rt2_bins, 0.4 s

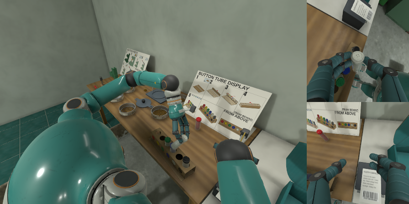R 464 -341 191, 66 13 -74, 20 -98 1, 55, tips 0 -37 145, 12 36 147, -12 36 147. L 395 -158 174, -17 -50 -85, -89 -29 34, 24, tips 0 20 146, 12 -21 147, -12 -21 147. Base. Camera 71 -423 646, 48 67 -57, 79 -61 -6

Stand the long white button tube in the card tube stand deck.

0 128 128 128 128 128 128 143 128 128 128 128 128 128 128 128 128 124 129 130 89 94 110 236 128 128 128 128 128 128 128 128 128 128 128 128
